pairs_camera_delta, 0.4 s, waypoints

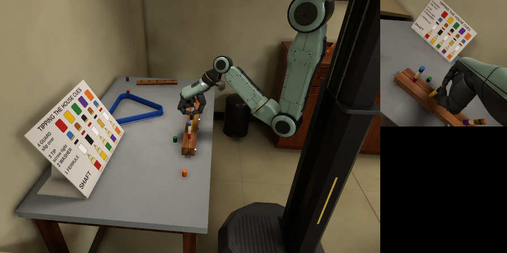R 2 -54 1244, -4 83 55, -100 -2 -5, 1, tips 24 41 129, 25 68 130, 8 54 76, -14 52 67. Base. Camera 767, 1 -83 -55

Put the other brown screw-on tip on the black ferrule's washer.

position x=+0 y=+3 z=+2 grip=+1 thumb thumb_x=+0 thumb_y=-1 thumb_z=+0 index index_x=+0 index_y=+1 index_z=+0 middle middle_x=+0 middle_y=+0 middle_z=+0 ring ring_x=+0 ring_y=+0 ring_z=+0 | base forward=+0 left=+0 turn_left=+0.0
